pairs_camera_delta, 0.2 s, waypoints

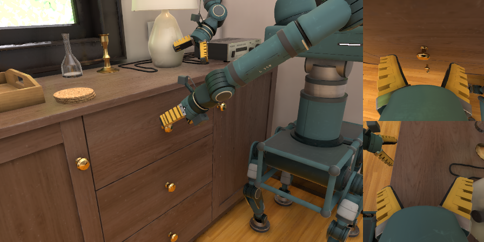R 23 -240 987, -56 81 -18, -78 -45 43, 87. L -16 0 840, -61 48 63, 69 -8 72, 79. Camera 419, -3 -93 -37

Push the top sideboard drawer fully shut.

R: position x=+0 y=+0 z=+0 | L: position x=+24 y=-19 z=-25 rotation rx=+0.0 ry=+0.3 rz=-0.5 grip=+6
